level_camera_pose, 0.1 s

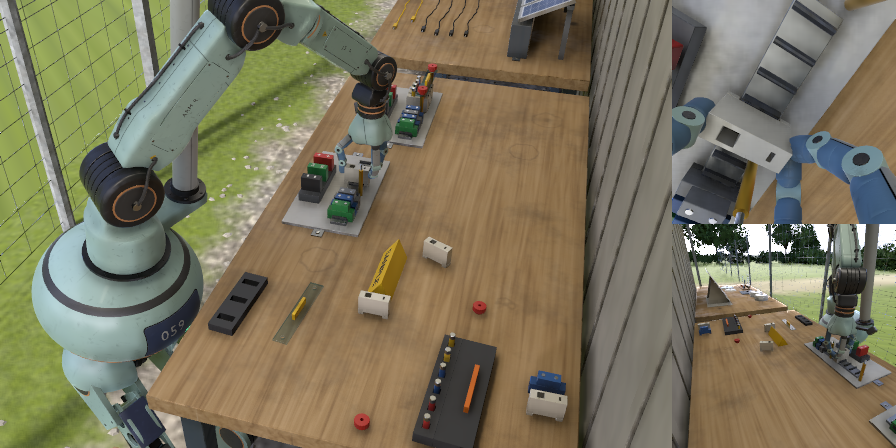R 74 886 1368, 0 100 1, 96 1 -27, 34, tips 0 -59 146, 5 7 145, -4 7 144. Base. Camera 935, 0 60 80, 100 0 0
R519721592500600501596501473034t500500500i500500500m500500500 B500500500

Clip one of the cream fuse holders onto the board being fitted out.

R519723592500600501596501473036t500540492i468478467m531479467
